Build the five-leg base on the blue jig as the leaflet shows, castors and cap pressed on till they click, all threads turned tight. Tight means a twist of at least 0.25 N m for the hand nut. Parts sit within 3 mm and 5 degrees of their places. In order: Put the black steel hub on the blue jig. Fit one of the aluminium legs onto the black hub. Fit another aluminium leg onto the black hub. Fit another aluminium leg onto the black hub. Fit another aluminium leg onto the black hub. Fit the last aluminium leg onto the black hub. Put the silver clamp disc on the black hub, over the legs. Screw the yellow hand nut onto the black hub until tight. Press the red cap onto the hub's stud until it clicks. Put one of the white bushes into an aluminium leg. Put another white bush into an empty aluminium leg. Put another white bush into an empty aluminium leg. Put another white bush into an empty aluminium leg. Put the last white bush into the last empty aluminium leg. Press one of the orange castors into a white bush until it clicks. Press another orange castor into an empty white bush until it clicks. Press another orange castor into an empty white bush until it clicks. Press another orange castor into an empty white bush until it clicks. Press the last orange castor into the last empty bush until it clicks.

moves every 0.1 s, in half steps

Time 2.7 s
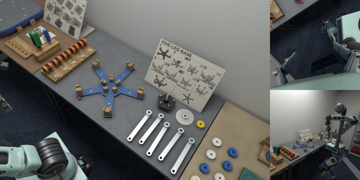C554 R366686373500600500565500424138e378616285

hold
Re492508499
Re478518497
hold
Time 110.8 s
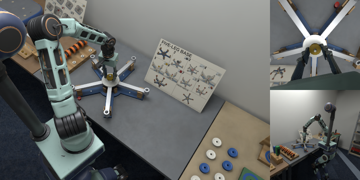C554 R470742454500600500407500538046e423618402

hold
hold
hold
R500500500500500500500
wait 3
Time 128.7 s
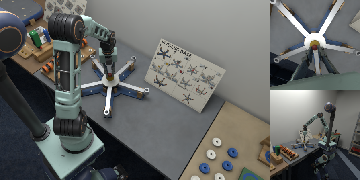C554 R470735453500600500599500514020e447608391

R500510500
R500510500
R500510500
R500512500
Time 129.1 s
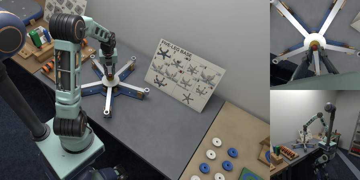C554 R470737453500600500599500514020e447608392

R500514500
R500518500
R500522500
R501502502
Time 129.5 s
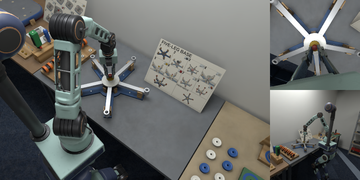C554 R470737453500600501599500514021e447608392

hold
R500502500500500500500
hold
hold
hold
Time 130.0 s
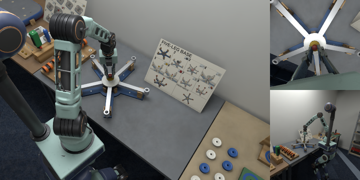C554 R470737453500600500599500513020e447608392

R500502500500500500514
hold
hold
hold
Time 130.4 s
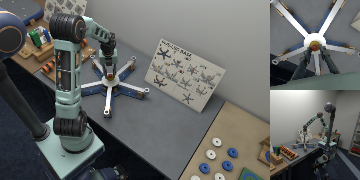C554 R470738453500600500599500513035e447608392

R500498500
hold
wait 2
R500488500
R500472500
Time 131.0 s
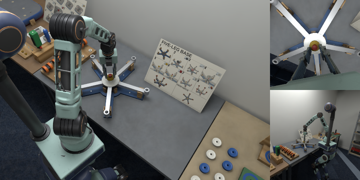C554 R470737453500600500599500513035e447608391

R500456500
R500452500
R500460500498500501500
R500472500
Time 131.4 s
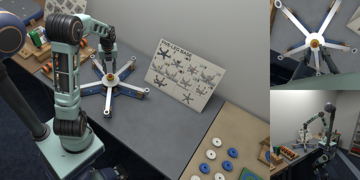C554 R470727453500600500599500513035e446605386

hold
R500496500
hold
hold
B500501501
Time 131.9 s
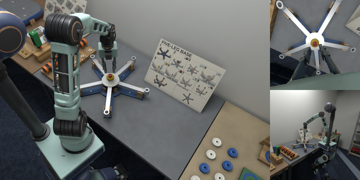C554 R470725453500600500599500513035e446605385

B499505506
B498511513
B498517519
B497522524
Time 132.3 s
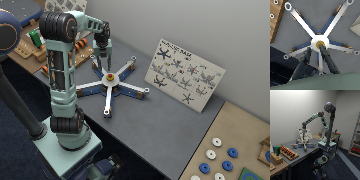C554 R461725458500600500598500518035e442605388

B496527530
B495530534
B495532537
B495534539
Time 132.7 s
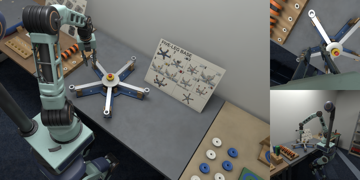C554 R438725468500600500596500528035e426605396

B494535540
B494535540
B494534538
B495532537
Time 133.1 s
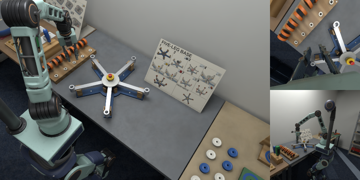C554 R409725476500600500592500539035e407605404

B495529533
B496525529
B497521524
B498516518
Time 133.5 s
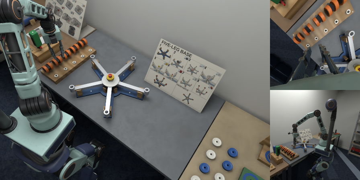C554 R389725480500600500588500547035e392605408

B499510511
B499504505
hold
hold
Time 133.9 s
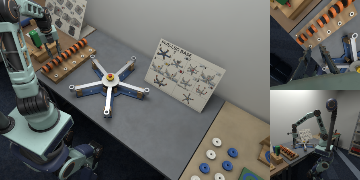C554 R386725480500600500588500548035e388605408

hold
hold
R497514492500502500503
R492530483
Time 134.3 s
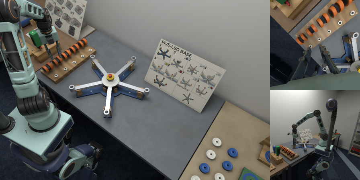C554 R386727479500600500588500547037e388605408

R485554474500504500500
R481570465500504500500
R478576461500504500500
R481572462500506500500
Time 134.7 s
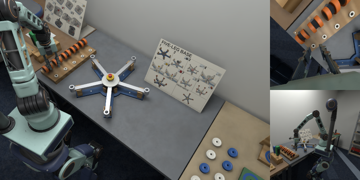C554 R381743472500600500590500545038e386607412

R488554474
R493534485500502500500
R497516492
R499504498
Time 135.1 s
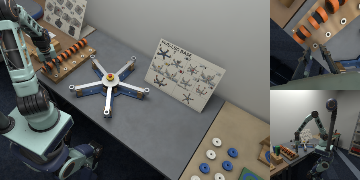C554 R380749469500600500590500543038e384609415

hold
hold
R501514502
R502528503
R502536503
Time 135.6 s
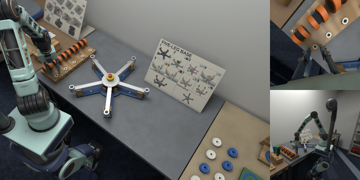C554 R380752469500600500590500543038e383611418

R501536502
R500532500
R500524500
hold
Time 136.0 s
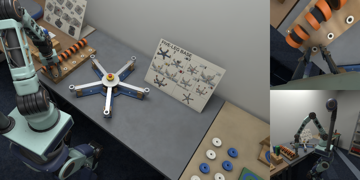C554 R380759469500600500590500543038e383614423

R500504500
R500504500500502500462
hold
R500504500500500500500
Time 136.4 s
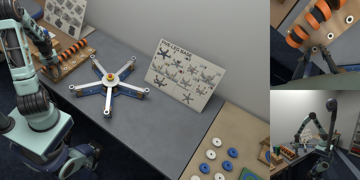C554 R380759469500600500591500542038e382614423

hold
hold
hold
hold
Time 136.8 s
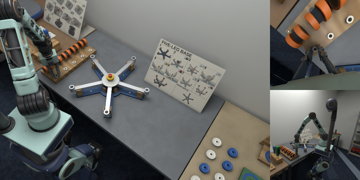C554 R380759469500600500590500543021e382614423

hold
hold
hold
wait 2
R500484500
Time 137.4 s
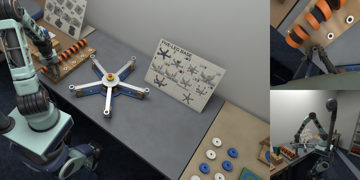C554 R380759469500600500590500543020e382614423

R500464500
R502438499
R506424495
R526430475500500500500
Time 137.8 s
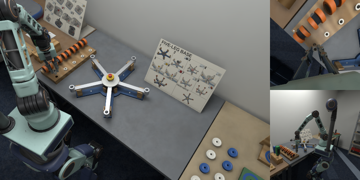C554 R382745468500600501590500543020e385608414

R550448454
R570464437
R583476424
R588480421
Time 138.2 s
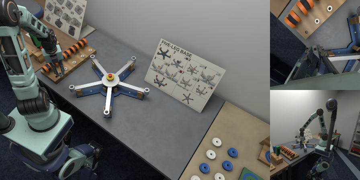C554 R397737453499600501590500543020e393600399

R586482422
R577486429
R567492439
R544508462
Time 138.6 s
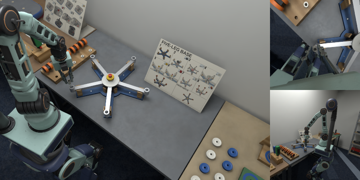C554 R412735439499600501590500543020e399597385

R521520484
R506518498
hold
hold
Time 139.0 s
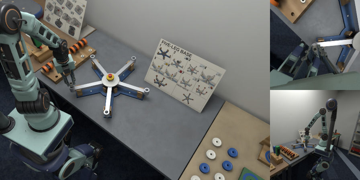C554 R414738438500600500590500543020e400597387

hold
R497502500
R496504498
R497510500
R498514501
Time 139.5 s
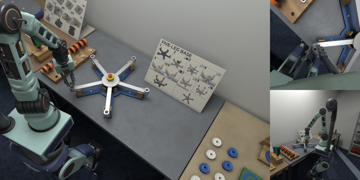C554 R413739438500600500590500543020e399597388

R500522500
R500526500
R500524500
R500512500
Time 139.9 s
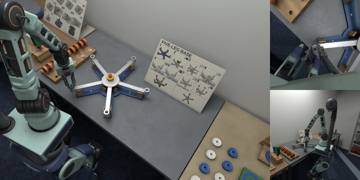C554 R413744438500600500590500543020e399599394

R499506498
hold
hold
R500500500
R500500500500500500514
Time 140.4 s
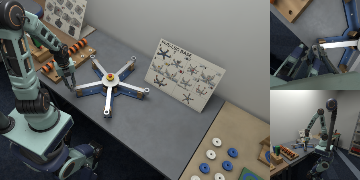C554 R413744438500600500590500543020e399599394

hold
hold
hold
hold
hold
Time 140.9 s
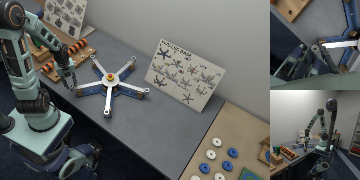C554 R413744438500600500590500543034e399599394

R498478501
R496462508500500500503
R480468540
R462486579500502500500e479510541
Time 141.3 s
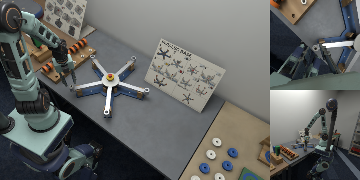C554 R411738441500600501590500543037e399598390

R452504605498504501500e469522574
R448516610
R449522612501502502500
R450522609501502502500
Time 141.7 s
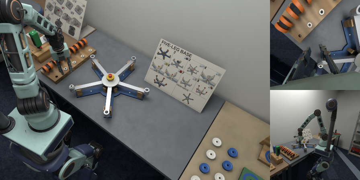C554 R401741465500600499591500541037e392604408

R450522603501502502500
R456524591503502500500
R472528559503502500500
R488528524
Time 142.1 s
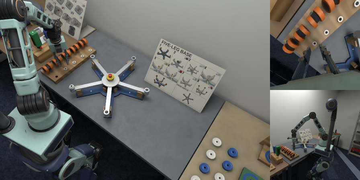C554 R393745483500600499592500540037e387613423

R498518507
hold
hold
hold
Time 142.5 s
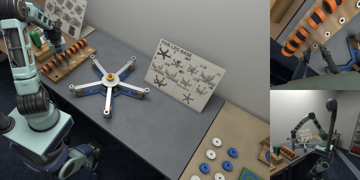C554 R392748485500600500592500539037e387615424

hold
R502516499
R503530500
R503538500
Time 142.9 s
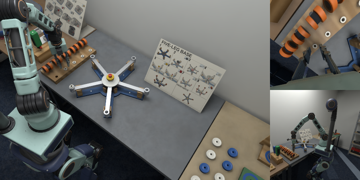C554 R392752484500600500592500539037e387616426

R500538500
R499532498
R500524500
R500512500
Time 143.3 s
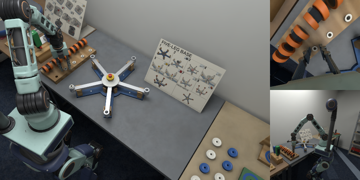C554 R392759484500600500592500539037e387620430

hold
hold
R500502500500500500462
hold
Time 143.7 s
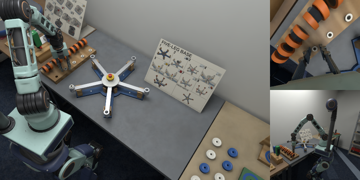C554 R392759484500600500592500539037e387620430

hold
R498502501500500500500
hold
hold
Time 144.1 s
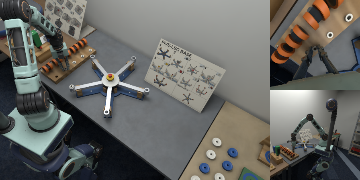C554 R392759484500600500592500539021e387620430

hold
hold
R500482500
R500458500
R502432499
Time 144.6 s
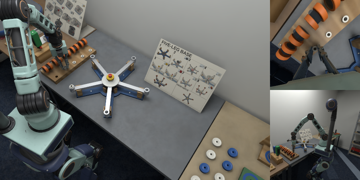C554 R392753484500600501592500539021e387617427

R508422494
R529434468
R552452440
R572470423e528462438
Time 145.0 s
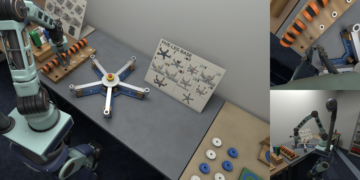C554 R400740475500600501592500539021e391608415

R579480415e530466440
R581484408e532470440
R583486407
R582488410
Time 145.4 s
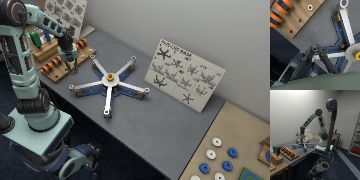C554 R418736455499600501592500539021e398601401

R582490410
R583492411
R587494416
R594498426
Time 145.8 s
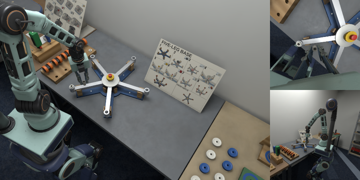C554 R433734438499600501592500539021e403598389

R602498430
R603498424
R597498413
R592498403
